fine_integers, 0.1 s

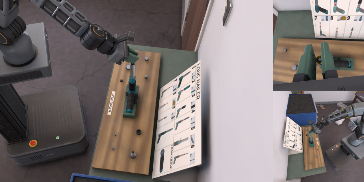R 537 -285 314, 76 -14 -64, -18 -98 0, 13. Camera 356 -950 1132, 16 52 -84, 97 -26 2
53666,-28452,31356,27674,-2509,13019,1289

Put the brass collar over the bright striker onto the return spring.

53565,-28486,30729,27680,-2518,13010,0
